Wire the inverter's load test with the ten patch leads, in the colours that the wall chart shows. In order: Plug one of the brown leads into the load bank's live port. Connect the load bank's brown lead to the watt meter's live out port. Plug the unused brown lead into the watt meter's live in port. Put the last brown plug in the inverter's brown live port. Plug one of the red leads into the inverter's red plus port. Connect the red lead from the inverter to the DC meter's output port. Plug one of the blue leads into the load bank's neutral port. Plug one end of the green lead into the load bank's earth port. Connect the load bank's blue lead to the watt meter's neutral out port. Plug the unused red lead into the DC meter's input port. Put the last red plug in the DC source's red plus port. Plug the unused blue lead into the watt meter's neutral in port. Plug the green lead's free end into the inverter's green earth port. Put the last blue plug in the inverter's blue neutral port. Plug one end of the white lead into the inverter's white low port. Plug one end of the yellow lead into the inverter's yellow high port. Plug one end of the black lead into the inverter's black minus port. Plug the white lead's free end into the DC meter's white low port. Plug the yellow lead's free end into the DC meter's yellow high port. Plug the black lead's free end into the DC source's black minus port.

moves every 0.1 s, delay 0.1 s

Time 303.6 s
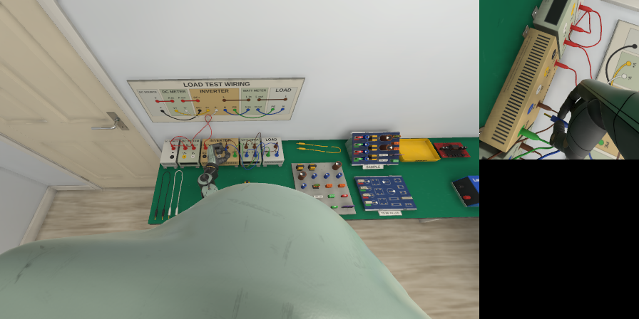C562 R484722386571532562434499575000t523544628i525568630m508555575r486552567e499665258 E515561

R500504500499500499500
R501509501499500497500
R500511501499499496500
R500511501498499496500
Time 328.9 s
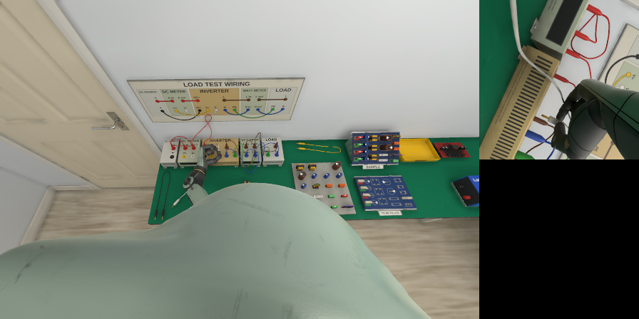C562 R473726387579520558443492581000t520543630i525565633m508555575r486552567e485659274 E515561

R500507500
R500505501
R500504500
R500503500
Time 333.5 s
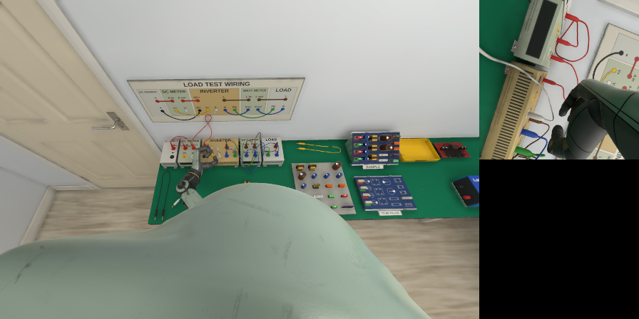C562 R472717379578533553450482585011t522535628i523577630m508553590r486548580e493664261 E515561

R538478503500506514500
R544481504500507515500
R547484505501507516500
R548486505501506516500
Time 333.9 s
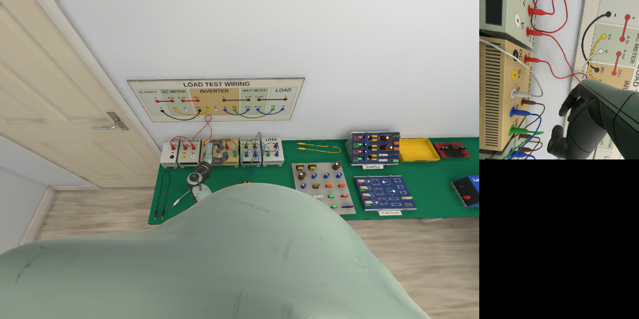C562 R488710380574549547462474588011t522535628i523577630m508553590r486548580e501665252 E515561

R547487505500506515500
R548489505500507515500
R548491506500507516500
R548493506500507516500
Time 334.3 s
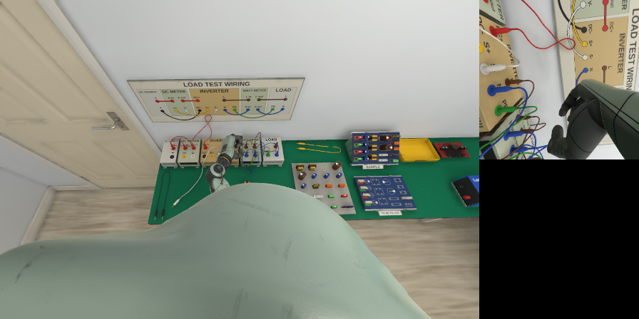C562 R509706382563566540478466592011t522535628i523577630m508553590r486548580e504665248 E515561

R549493507500507516500
R549493507500506516500
R548494506500506515500
R548496506500507515500
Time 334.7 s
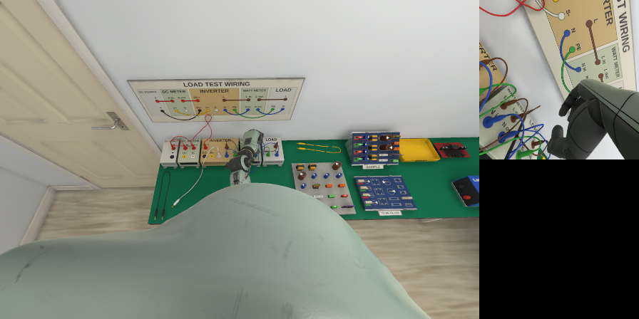C562 R530703384548581534496463593011t522535628i523577630m508553590r486548580e505665251 E515561

R549496506500507516500
R549496506500507516500
R548497507500507516500
R549498507500507516500
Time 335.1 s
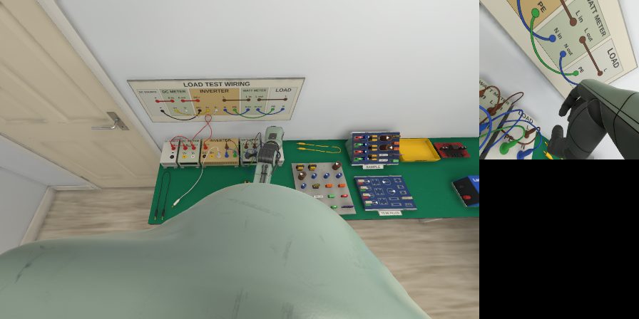C562 R551702387530591530515465592011t522535628i523577630m508553590r486548580e509664260 E515561

R549498506500506516500
R549499506500506516500
R549500506500507516500
R549500506500507516500
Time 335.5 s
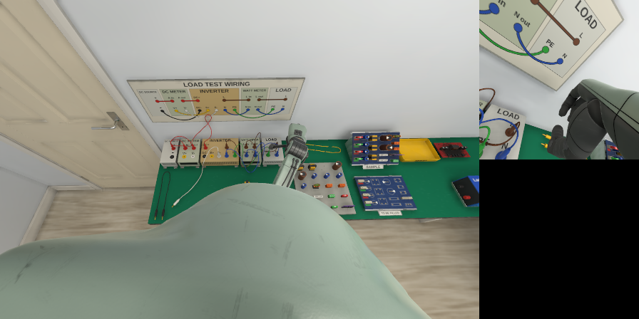C562 R575702390506596528534472590011t522535628i523577630m508553590r486548580e521661272 E515561

R549501506500507515500
R549502506499507515500
R548502506499506515500
R544503506500506514500
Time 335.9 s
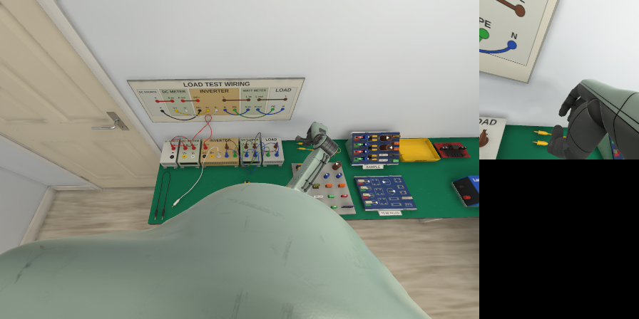C562 R594703392487595527547482586011t522535628i523577630m508553590r486548580e538652284 E515561

R537504505500505512500
R529505504500504509500
R521506502500504506500
R513505501500503504500
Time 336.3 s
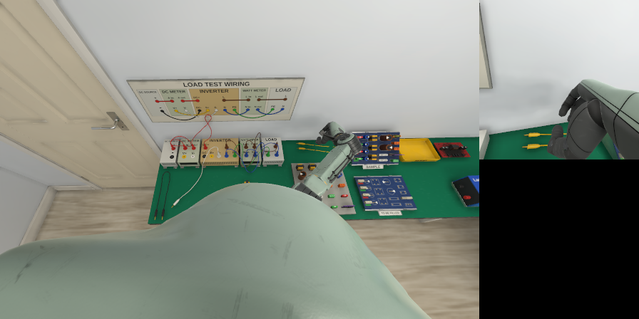C562 R608705395472592529555491583011t522535628i523577630m508553590r486548580e551641292 E515561

hold
R501500500
hold
R499500500500500500500
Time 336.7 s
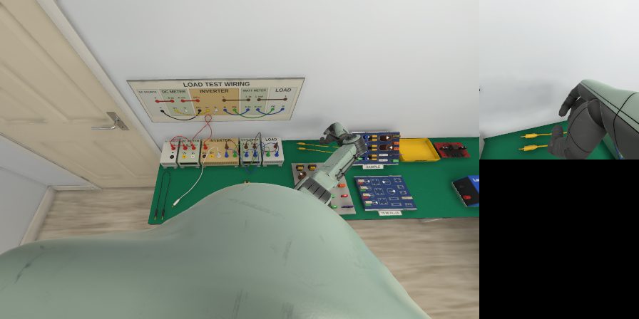C562 R611705395470591529557492582011t522535628i523577630m508553590r486548580e553640293 E515561

R499502500
R500507500e500506500
R500513500e500514500
R500520500e500519500
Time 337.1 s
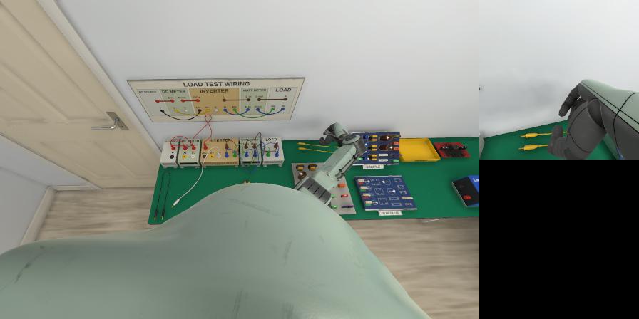C562 R611706395470591529557492582011t522535628i523577630m508553590r486548580e553640293 E515561

R500524500e501519501
R500524500e501519501
R500520500e500520500
R500520500e500520500
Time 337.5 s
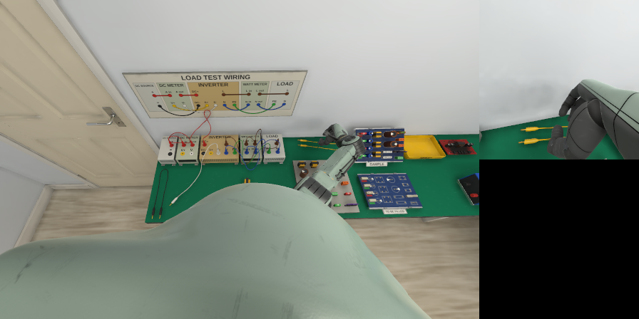C562 R610707395470591529557492582011t522535628i523577630m508553590r486548580e554639293 E515561

R500520500e500520500
R500519500e500520500
R500518500e500520500
R500519500e500520500
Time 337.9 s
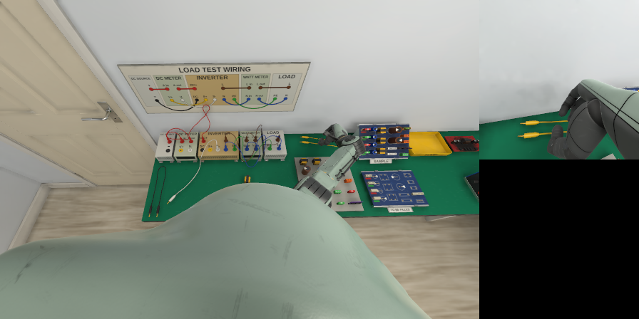C562 R611707395470591529557492582011t522535628i523577630m508553590r486548580e554640293 E515561

R500519500e500520500
R500516500e499521500
R500510500e498519499
R500504500
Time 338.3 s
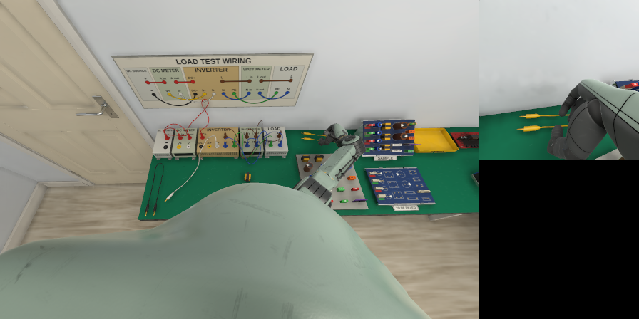C562 R611706395470591529557492582011t522535628i523577630m508553590r486548580e553641293 E515561

hold
hold
hold
hold
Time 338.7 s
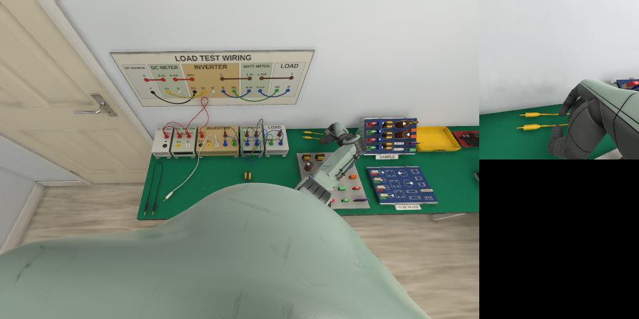C562 R611706395470591529557492582011t522535628i523577630m508553590r486548580e553640293 E515561

R494506504499499499500
R488512509
R483518514498498498500
R482521517497497497500
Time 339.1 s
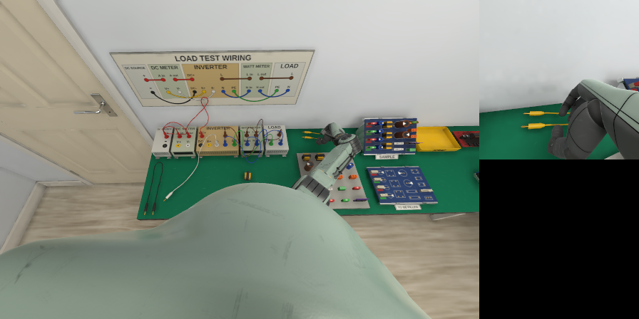C562 R605712399472592526555493584011t522535628i523577630m508553590r486548580e552638296 E515561

R483519516498498497500
R486515512499499497500
R490510508499499498500
R493508505499499499500
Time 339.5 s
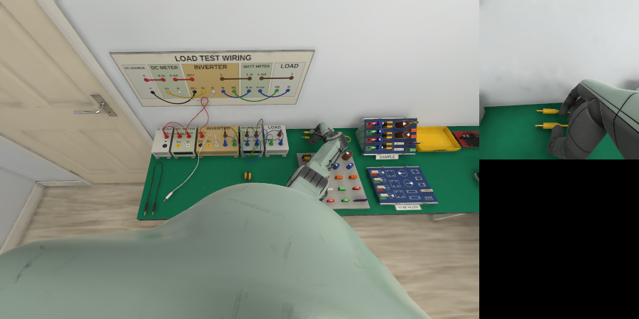C562 R600718404474594523552493585011t522535628i523577630m508553590r486548580e552635302 E515561

R496508503
R499508502
R500508500
R501506500
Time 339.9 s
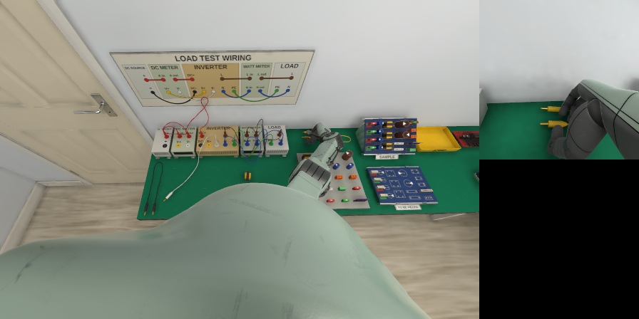C562 R599721405474594523552493585011t522535628i523577630m508553590r486548580e553631305 E515561

R501505499
R500504499
R500503500
R500502500
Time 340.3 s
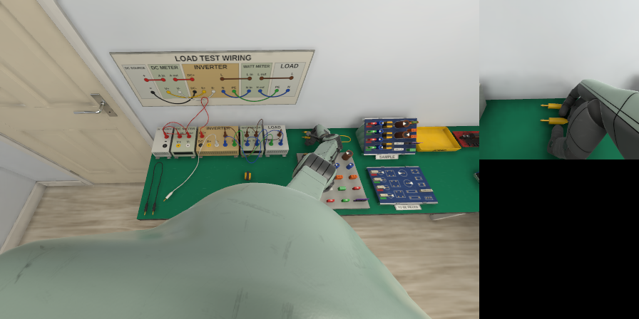C562 R599723405474594523552493585011t523535628i523577630m508553590r486548580e556626308 E515561

hold
hold
Rt499500501
hold
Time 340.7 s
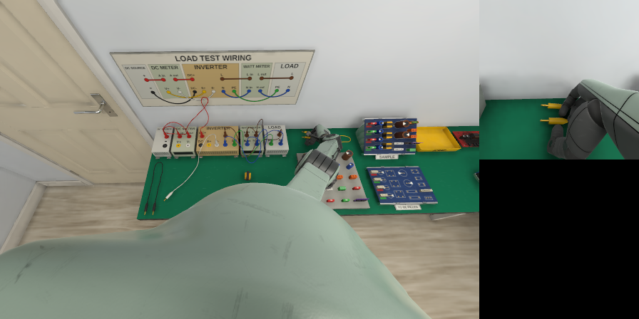C562 R599723405474594523552493585010t523536628i523577630m508553590r486548580e557625309 E515561

Ri500498500
Rt499504500i500495500
hold
Ri501495500
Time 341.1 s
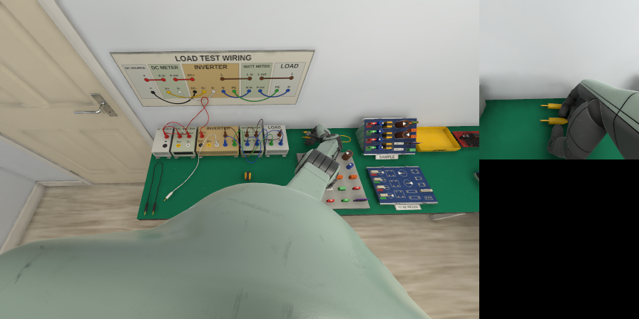C562 R599723405474594523552493585006t523538628i524574631m508553590r486548580e557625309 E515561

Ri501495500
Rt500501500i501495500
Rt499502500i500495500
Rt500503501i499500500
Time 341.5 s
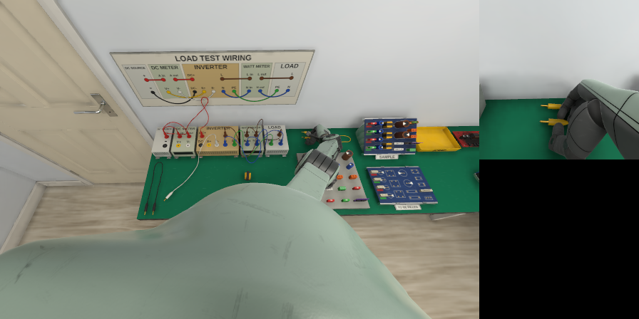C562 R599723405474594523552493585001t522540628i524568631m508553590r486548580e557625309 E515561

Rt500503499i500497498m500500499
Rt501511494i502488493m500500497r500500497
Rt502519489i504481488m500499496r500500496
Ri504482488m500500496
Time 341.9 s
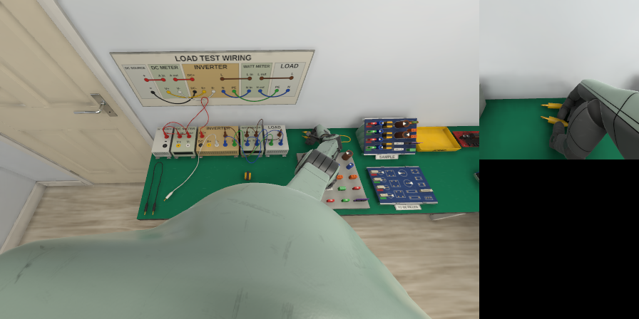C562 R599723404474594523552493585000t523542627i525566630m508553587r486548577e556625308 E515561

Rt501514493i503486492m500500496r500500497
Rt500510495i502490494m500500496r500500497
Rt500507497i502492496m500500496r500500497
Rm500500496r500501497
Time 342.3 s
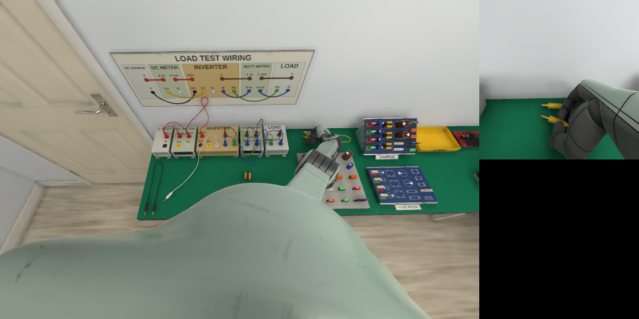C562 R599723405474594523552493585000t523542627i525566630m508553582r487548573e556625308 E515561

Rt501508496i502491495m500500496r500501497
Rt501511494i502489493m500500497r500501497
Rt500507496i500492495m500501497r500501497
R500500501t500510495i500490494r500501497
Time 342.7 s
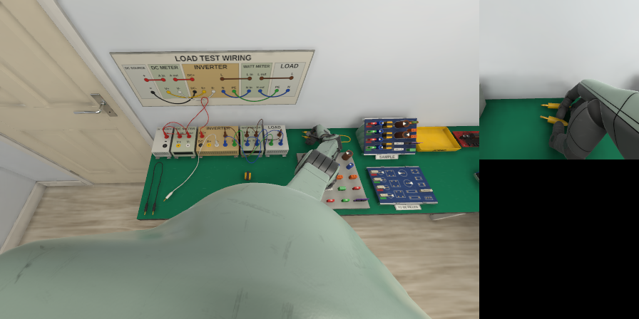C562 R599723405474594523552493585000t523542627i525566630m508553577r486550569e556625308 E515561

R500498501503500499500t500509495m500501498r500501498
R500494500506501499500t501507497i502492496r500502499
R499489498508501499500t501508496i502491495
R499484499512501498500i502492495
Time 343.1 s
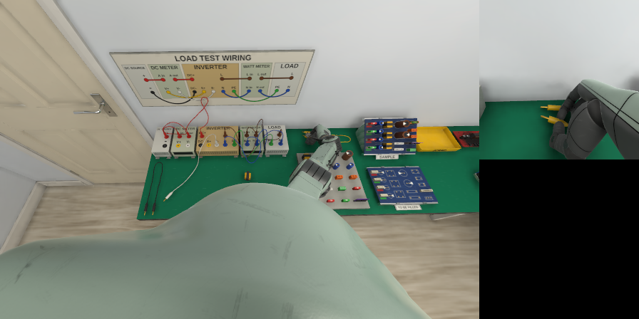C562 R599719405476592532553484583000t523542627i525566630m508554575r486552567e551635301 E515561

R499482499515502498500t500509495i501490494
R499479499517502498500t501512494i502488493
R499476500517501497500t502514493i503486492
R500473501517499496500t502516492i503484490
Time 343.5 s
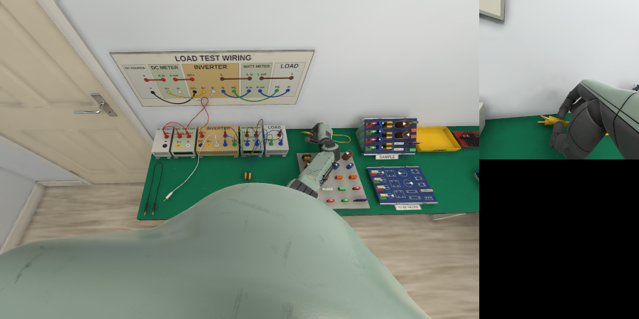C562 R599709406481582554553462576000t523542627i525566630m508554575r486552567e544646291 E515561

R500471501517497495500t502518490i502482488
R500470501517497494500t502519489i504482487
R499466502517496495500t503522488i505479486
R500460503517495495500i504479486
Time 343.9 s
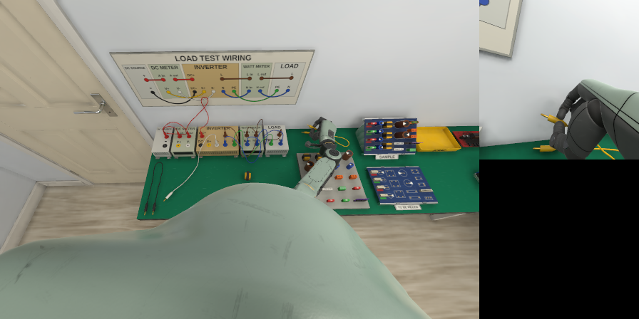C562 R599697407484570570546443568000t523543627i525566630m508554575r486552567e542649286 E515561

R500456503517494495500
R499455503517494496500
R500453503517494496500
R501452504517494495500
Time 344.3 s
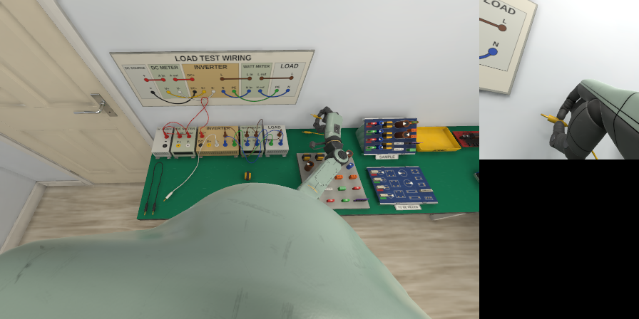C562 R599676409482552583536424555000t523543628i525566631m508554575r486552567e544649286 E515561

R500451504516494495500
R500452504516493496500
R500452504516493496500
R500452504516493496500
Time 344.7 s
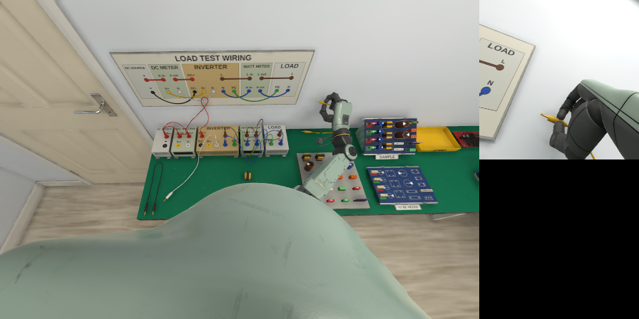C562 R599654411476532592525411538000t523543628i525566631m508554575r486552567e549644290 E515561

R499453504516494496500
R499453504516494496500
R499452504515493496500
R500452503514493496500
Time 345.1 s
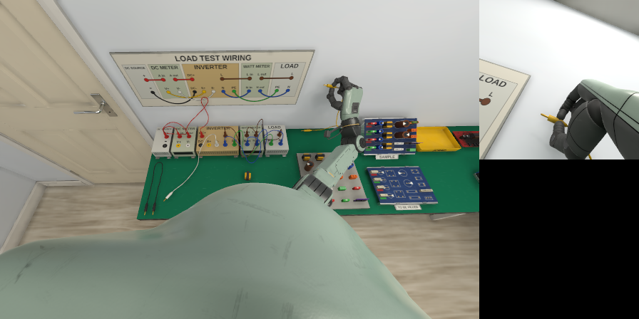C562 R598632413469511594516403517000t523543628i525566631m508554575r486552567e556635297 E515561

R500452502511493496500
R500451502507492497500
R500450501505493497500
R500450500503494496500
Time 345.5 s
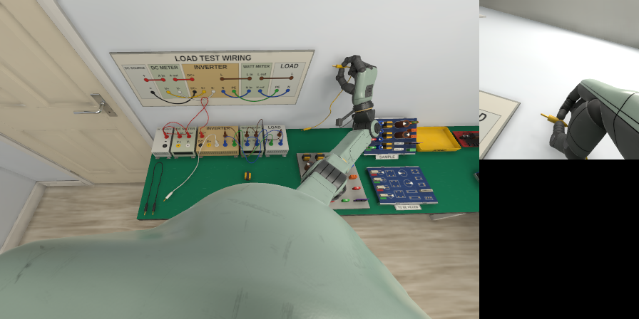C562 R598609413459501591509401506000t523543628i525566631m508554575r486552567e562626302 E515561

R500450500502495496500
R501450500502495496500
R500454500502496497500
R500460500501497497500
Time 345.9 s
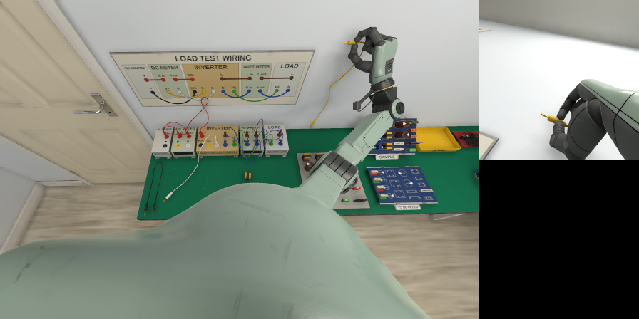C562 R598587413453501588503400503000t523543628i525566631m508554575r486552567e566619305 E515561

R500478500
R500493500501499500500
hold
hold
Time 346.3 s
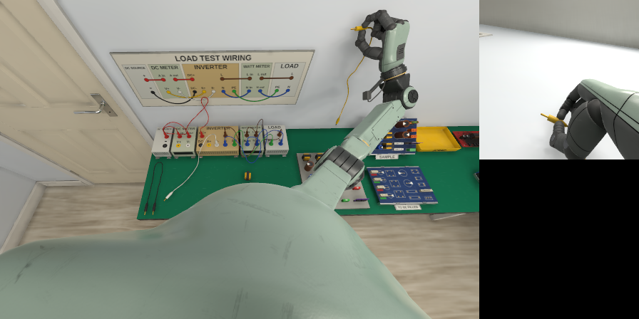C562 R598582413451501587502400503000t523543628i525566631m508554575r486552567e568616306 E515561

hold
hold
hold
hold
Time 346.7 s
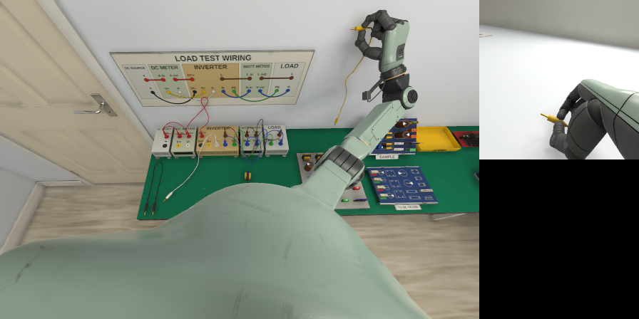C562 R598582413451501587502400503000t523543628i525566631m508554575r486552567e568617306 E515561

hold
hold
hold
hold
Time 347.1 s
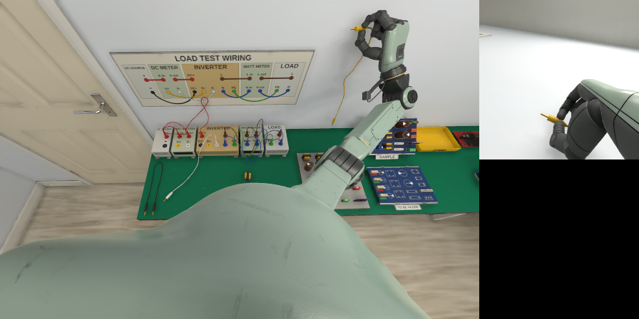C562 R598582413451501587502400503000t523543628i525566631m508554575r486552567e567617306 E515561

hold
hold
hold
hold
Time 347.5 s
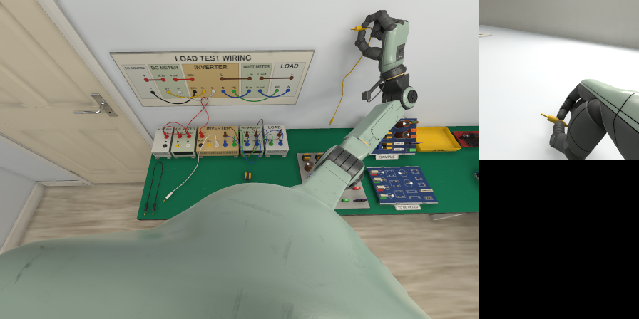C562 R598582413451501587502400503000t523543628i525566631m508554575r486552567e567617306 E515561

hold
hold
hold
hold
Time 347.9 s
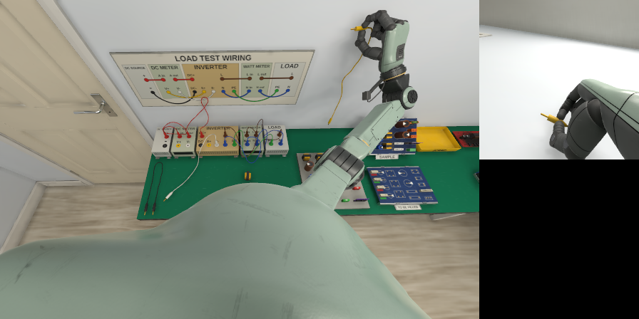C562 R598582413451501587502400503000t523543628i525566631m508554575r486552567e567617306 E515561

hold
hold
hold
hold
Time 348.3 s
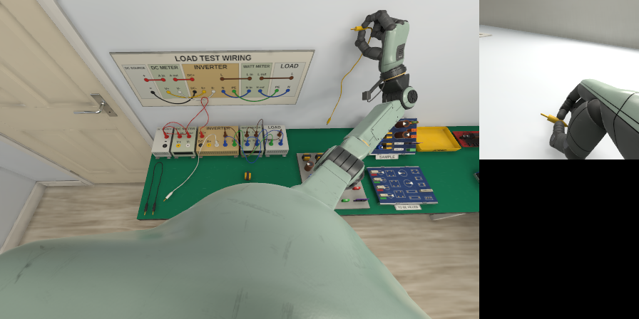C562 R598582413451501587502400503000t523543628i525566631m508554575r486552567e567617306 E515561

hold
hold
hold
hold
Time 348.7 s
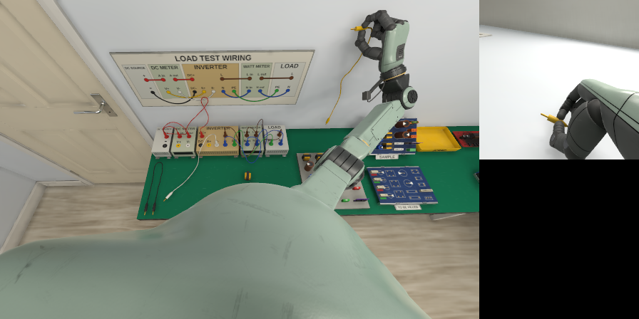C562 R598582413451501587502400503000t523543628i525566631m508554575r486552567e567617306 E515561

hold
hold
hold
hold
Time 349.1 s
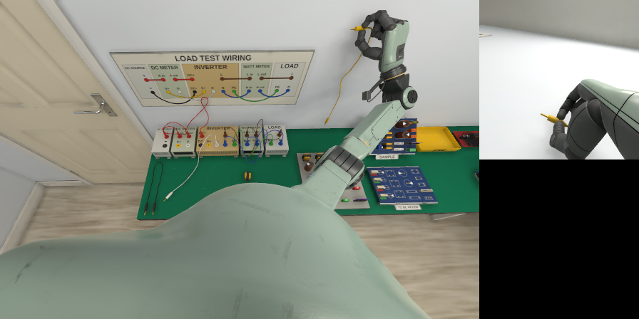C562 R598582413451501587502400503000t523543628i525566631m508554575r486552567e567617306 E515561

hold
hold
hold
R491498488500499498500
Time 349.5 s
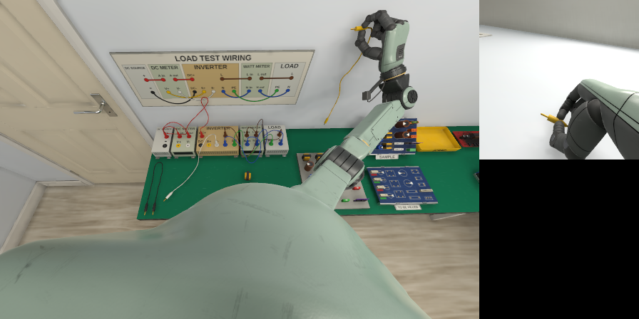C562 R597582413451502587501400503000t523543628i525566631m508554575r486552567e567617306 E515561

R481497476500498497500
R478497471501498498500
R478496471502497498500
R478497472502496498500
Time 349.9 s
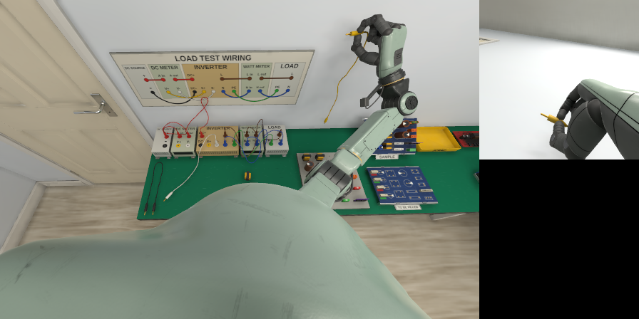C562 R589580402449503586498400502000t523543628i525566631m508554575r486552567e562630299 E515561

R478498473501496498500
R477498473501496497500
R477497472502496497500
R478497472502496498500
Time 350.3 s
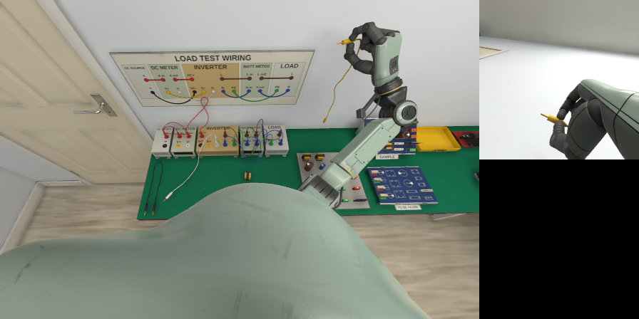C562 R578579389445504583493400500000t523543628i525566631m508554575r486552567e556639292 E515561

R478497472501496498500
R475497469501496497500
R472497466502496497500
R466499473502496497500
